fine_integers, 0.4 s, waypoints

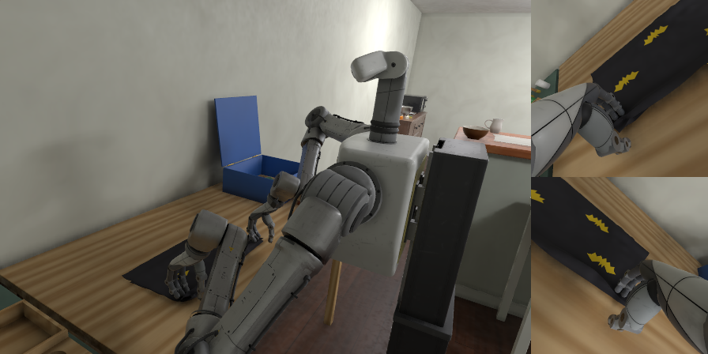R 447 -185 809, -21 -1 -98, 98 3 -21, 44, tips 14 21 134, 24 81 135, 7 81 135, -11 81 131. L 450 204 809, -21 1 -98, -98 4 21, 44, tips 14 -20 134, 25 -81 135, 7 -81 135, -11 -82 131. Base. Camera -94 855 1426, 44 -84 -31, -87 -49 7
44688,-18521,80947,-20810,-21445,2237,4423,1367,2060,13392,2436,8104,13522,675,8102,13540,-1115,8139,13099,44993,20422,80942,20689,-21573,-2226,4439,1364,-2046,13391,2503,-8096,13541,654,-8114,13546,-1134,-8155,13128,0,0,0

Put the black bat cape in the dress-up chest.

41863,-18496,80853,-21013,-21624,1910,4477,1309,1985,13393,2416,8143,13508,663,8142,13520,-1111,8145,13095,42049,20429,80892,20849,-21749,-1822,4435,1347,-1968,13401,2476,-8169,13508,635,-8134,13475,-1131,-8161,13124,0,-1,0
